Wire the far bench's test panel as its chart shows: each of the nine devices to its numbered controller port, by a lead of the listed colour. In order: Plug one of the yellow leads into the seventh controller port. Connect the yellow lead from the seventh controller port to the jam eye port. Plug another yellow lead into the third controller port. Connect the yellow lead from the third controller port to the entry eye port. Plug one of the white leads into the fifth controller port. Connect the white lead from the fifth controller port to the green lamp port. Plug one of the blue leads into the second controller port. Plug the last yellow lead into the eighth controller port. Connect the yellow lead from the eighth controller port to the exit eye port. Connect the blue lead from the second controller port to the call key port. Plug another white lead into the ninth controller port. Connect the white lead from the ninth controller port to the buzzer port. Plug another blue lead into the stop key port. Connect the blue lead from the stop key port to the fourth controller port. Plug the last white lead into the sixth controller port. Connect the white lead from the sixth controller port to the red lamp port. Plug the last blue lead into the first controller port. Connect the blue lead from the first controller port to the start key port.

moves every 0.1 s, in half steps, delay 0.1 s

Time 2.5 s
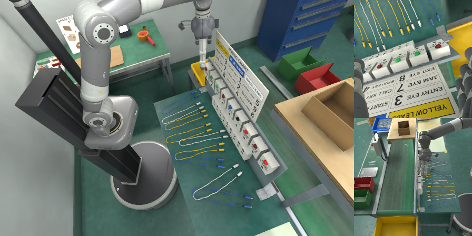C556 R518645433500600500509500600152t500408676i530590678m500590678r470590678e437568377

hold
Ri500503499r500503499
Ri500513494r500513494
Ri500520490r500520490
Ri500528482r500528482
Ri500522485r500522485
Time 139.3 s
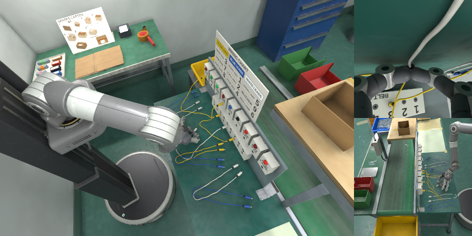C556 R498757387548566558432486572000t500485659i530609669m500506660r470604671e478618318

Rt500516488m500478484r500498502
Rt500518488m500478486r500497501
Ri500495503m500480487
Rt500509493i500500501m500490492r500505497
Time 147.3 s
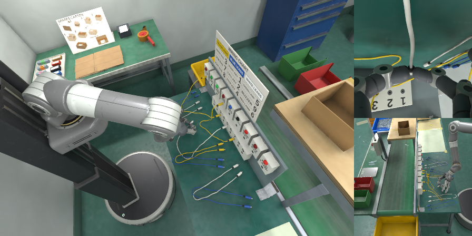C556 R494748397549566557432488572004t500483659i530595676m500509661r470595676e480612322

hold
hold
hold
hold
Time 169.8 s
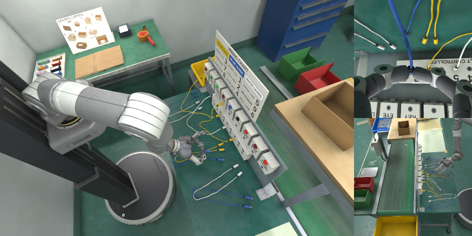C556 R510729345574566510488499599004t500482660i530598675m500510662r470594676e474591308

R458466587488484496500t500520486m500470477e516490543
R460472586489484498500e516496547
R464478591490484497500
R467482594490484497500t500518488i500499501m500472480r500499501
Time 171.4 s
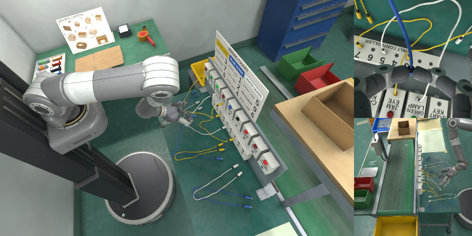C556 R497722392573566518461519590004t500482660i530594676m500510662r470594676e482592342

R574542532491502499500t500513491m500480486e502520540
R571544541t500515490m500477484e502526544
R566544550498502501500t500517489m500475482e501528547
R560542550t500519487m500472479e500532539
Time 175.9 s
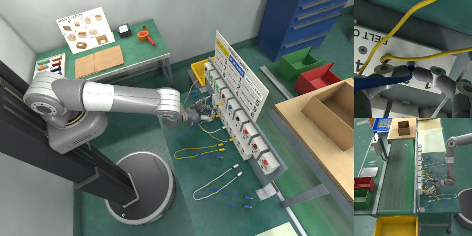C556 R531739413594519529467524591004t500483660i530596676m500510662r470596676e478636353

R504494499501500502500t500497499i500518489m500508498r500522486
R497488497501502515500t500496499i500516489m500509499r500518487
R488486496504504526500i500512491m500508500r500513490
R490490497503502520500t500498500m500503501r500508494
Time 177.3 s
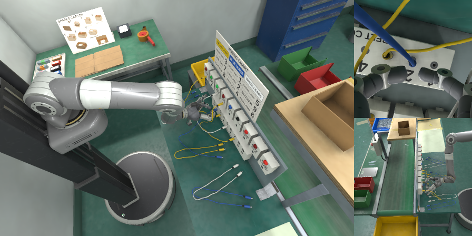C556 R529737412591531529465517592016t500479658i530607671m500518660r470606671e480626352

Ri500494503r500490504
Ri500494503r500492503
Ri500493503r500494502
Ri500494502
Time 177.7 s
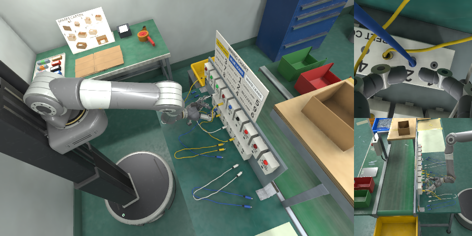C556 R529737412591531529465517592016t500479658i530599675m500518660r470593677e480626352

Ri500495502
Ri500496501
R497500499501502502500i500497501
R483496494499504509500
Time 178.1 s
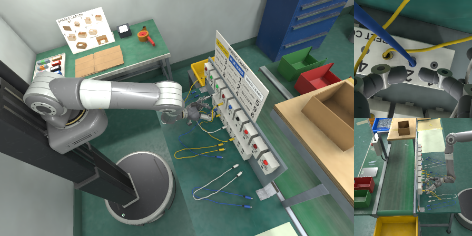C556 R529737412591531528465517592016t500479658i530592678m500518660r470591678e480626352

R466492489500508517500
R451490484500512523500
R441488480498514529500e508458476
R435482475499516530500e506454472
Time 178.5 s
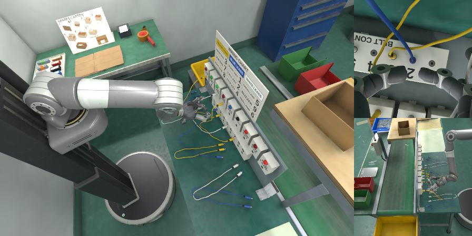C556 R522736410588542523469513594016t500479658i530591678m500518660r470591678e482621350

R430478473500516528500e505454474
R428474474499514526500e503458473
R428474474498512524500e502460471
R427472472500512522500e501464474
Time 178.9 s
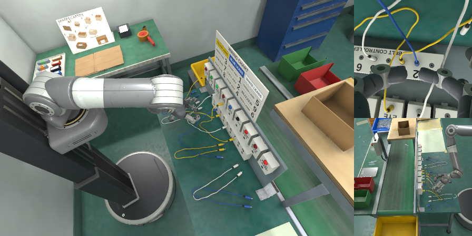C556 R505730403578562513478508597016t500479658i530591678m500518660r470591678e483611343

R430474473499512520500e500470478
R440476476498510518500
R450482480499508515500e498478484
R472490489
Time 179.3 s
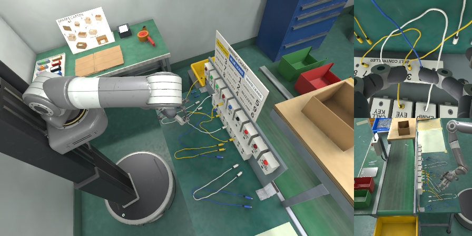C556 R490725397568573507484505599016t500479658i530591678m500518660r470591678e483603339

hold
hold
hold
R499486492501498502500t500496500i500526485m500504500r500526485
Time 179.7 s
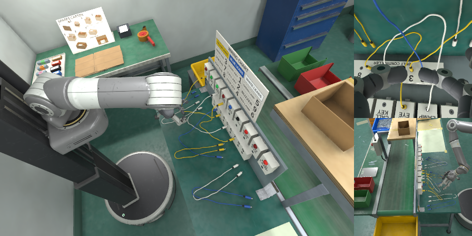C556 R488724396567574506485505599016t500479658i530591678m500518660r470591678e482602337

R501474480503496501500t500487501i500533480m500513500r500533480
R515478456507492502500t500482504m500521507e489452436
R532488432510488505500t500480512i500514489m500519514r500514489e477442410
R544496417513484506500t500482516i500505496e466436399
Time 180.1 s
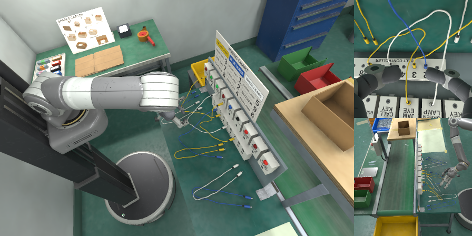C556 R489721392566574510482502598035t500471659i530620661m500529662r470620661e481595330

R548498411514482508500t500488512m500509510r500502498e455432393
R547498409514482508500i500504496r500503497e448440398
R548500407515482507500t500498502i500503497r500503497e442454402
R547500409515482507500i500503497r500505496e437468402
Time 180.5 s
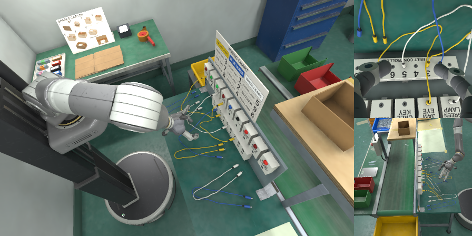C556 R499720373560576525470492595069t500453674i530623659m500545676r470621660e472582309

R547502414514482508500e435486403
R548514424511482507500i500504496r500505496e439518406
R551530438511484507500
R554548462510488505500
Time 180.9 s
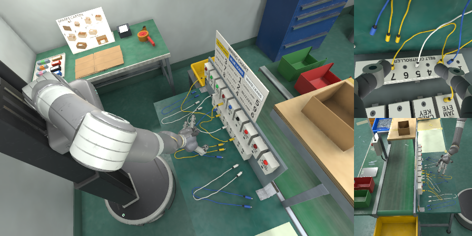C556 R510722354551575542457480588070t500452675i530622659m500546677r470624658e459580288

R553566493505494502500
R548576518503498501500
R540572532
R530560529
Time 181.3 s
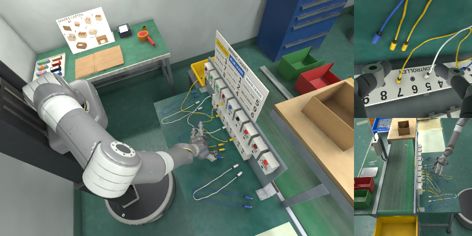C556 R521737354547574547454475585070t500452675i530622659m500546677r470625657e457599280

R523546521
R515528516
R507510508
hold
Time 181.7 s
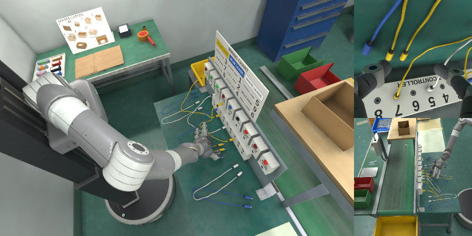C556 R526746359548574547454475585070t500453674i530622659m500546677r470625657e461609286

R499500498
hold
R498506501
R498514501
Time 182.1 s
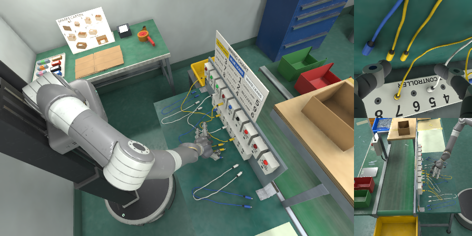C556 R526746358548574547454476585070t500452674i530622659m500546677r470625657e461610286

R500522500e494526496
R500526500
R500524500
R500520500
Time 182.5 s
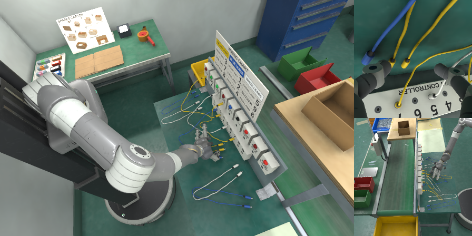C556 R526750359548574547454476585070t500452674i530622659m500546677r470625657e461614286

R500514496
R498506490
R496504484
R496504478t500497501
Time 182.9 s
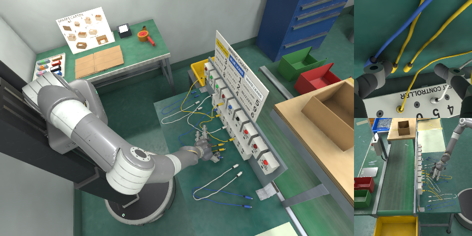C556 R526753357548574547453476585067t500455674i530622659m500546677r470625657e460617285

R497504475
R497504475t500495501
R496498484
R497486493t500494501
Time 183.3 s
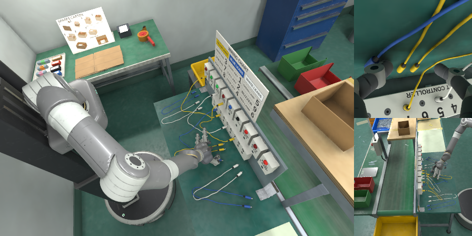C556 R525753353548574547453476585067t500455674i530622659m500546677r470625657e456618281

R494474496t500495500
R485464493t500500499
R470456483
R455456476t500502500
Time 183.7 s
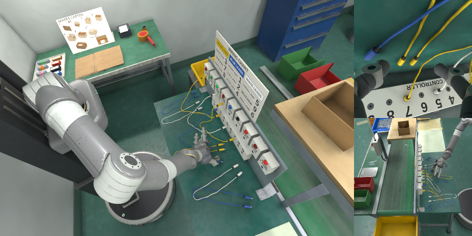C556 R524748351548574547454476585072t500450675i530622659m500546677r470625657e455613279

R460466479
R481484490t500501500
R497498499
hold
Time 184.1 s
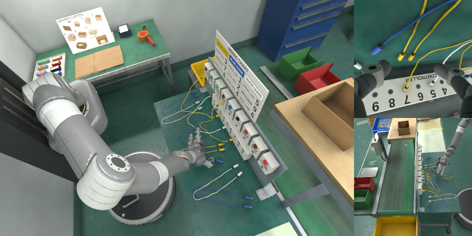C556 R516740347548574547454476585070t500452675i530622659m500546677r470625657e452604275

hold
R512508508498508494500t500506492i500503497m500492487e526502522
R523518517496518489500t500511486m500488483
R531524520494524485500t500511484m500489485
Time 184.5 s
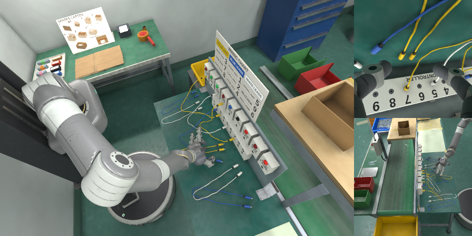C556 R518742348552573544457478587061t500455671i530622660m500540671r470625657e454605277

R533524520491528482500t500510489i500503497m500490493
R528524517491526482500m500497498
R525522514492522486500m500495500
R516512509495514491500t500502500
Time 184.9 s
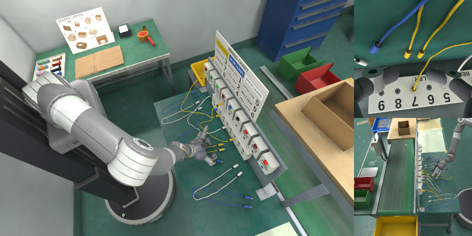C556 R525747352567568530472486595038t500468657i530621661m500530660r470625657e463611288

Rt500495506m500496499r500499501
Rt500504501i500501499m500487495r500496503
Rt500502500i500505496m500500499r500499500
Rt500504498m500503501r500501499
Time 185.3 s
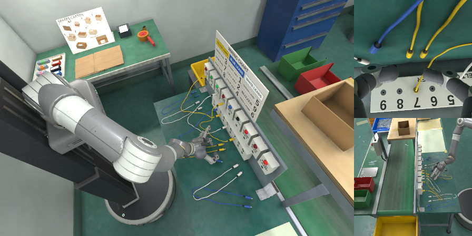C556 R527748353570566526475489596031t500468659i530620661m500522658r470623659e465614291

Ri500505496
R503504501t500504500m500497502
R520524507500502500500t500505500m500496501
R537544512t500506500m500495500
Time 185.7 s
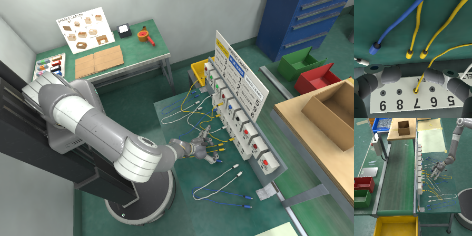C556 R528749353570566526476489596031t500471658i530624658m500525660r470625656e465614291

R537546512500502500500m500495500e506548521
R526538507t500503500m500495500
R513524499t500503500m500495500
R506512500t500503500m500495500
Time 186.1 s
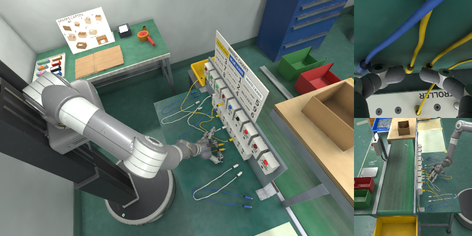C556 R534757355570566525477488597021t500476658i530625656m500520660r470625657e467624296

R502510499t500504500m500495500
Rt500504500m500495500
R498508501t500504500m500495500
Rt500504500m500495500
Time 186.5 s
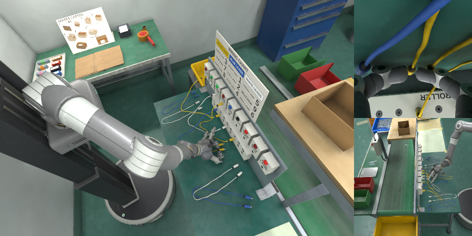C556 R535758355570567526476488596010t500481658i530628654m500514660r470625657e467624297

Rt500504500m500495500
R498506501t500501500m500495500
R498498501t500506496i500495505m500489494r500497503
R496490500t500513492i500492507m500479486r500493506
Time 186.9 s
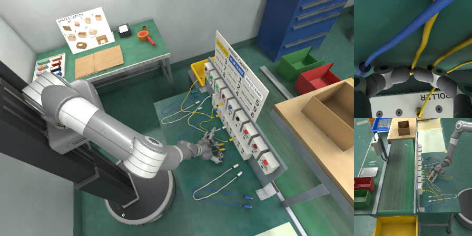C556 R535758355570567526476487596005t500482659i530628654m500511662r470625657e467625297

R489478498t500520487i500492507m500471478r500493506
R478468493i500492507r500493506
R464464490t500517489i500492506m500475482r500492506
R458466490t500515491i500492506m500479487r500492506e484472470
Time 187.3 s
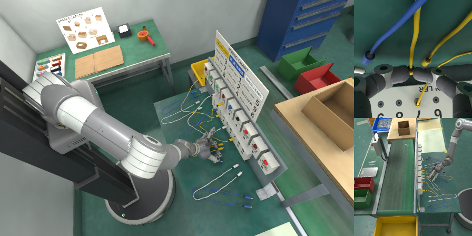C556 R531753354570566525477488597004t500482660i530619662m500510661r470618663e467620295

R473478495t500516490i500492506m500478485r500492506e488484479
R491492499t500518489i500492505m500475483r500492505
R500500500t500517489i500492505m500476483r500493504
Rt500514492i500492505m500481488r500495503
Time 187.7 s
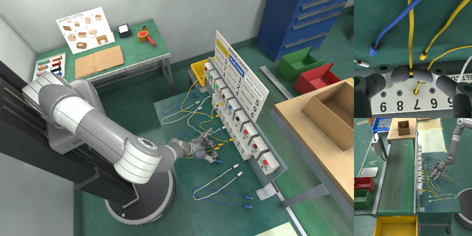C556 R527749353571566525477489597004t500483660i530609669m500510661r470608670e465616291

R497496499t500511493i500492505m500484490r500494503
R492476497i500493504r500494503
R485454495i500496502r500496502
R481436488r500496502
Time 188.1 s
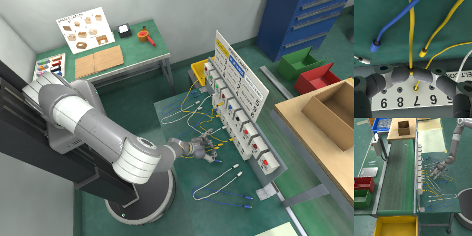C556 R525745353571566525477489597004t500482660i530600675m500510661r470600674e465614290

R483430477500496500500t500512492i500499500m500483489r500496501e478432470
R502446454500486500500r500497501
R528474438503478501500t500514491i500498501m500480487r500497501
R553506454503480501500t500516490i500497501m500477485r500498501
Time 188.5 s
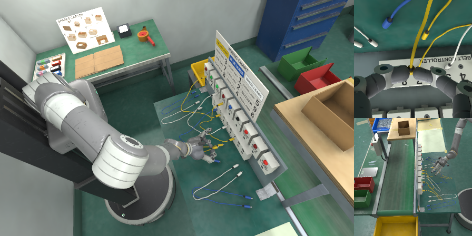C556 R524732345569566530470489595004t500483660i530598675m500510661r470596675e460600285

R570530486501486502500t500517489m500475483
R567538513t500519487m500473480e520546518
R557534526t500521486i500499500m500470478
R543526522
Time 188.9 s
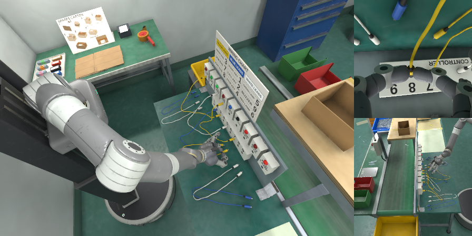C556 R538739344565567536462487592004t500483660i530595676m500510661r470595676e460604284

R530518517
R516510509m500470477
Rt500519487i500499500m500472479r500499500
Rt500516490i500497502m500476484r500496501
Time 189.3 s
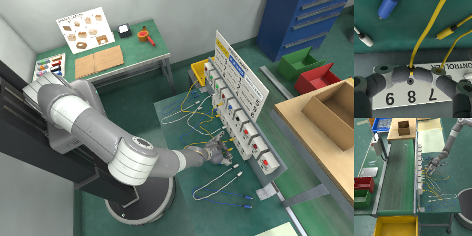C556 R544742347565567536463487592004t500483660i530595676m500510662r470595676e464610289

Rt500512492i500494502m500482488r500494502
R503498501t500511493i500497501m500484490r500498501
R512486504i500500499r500501500
R524476506i500503499r500503499
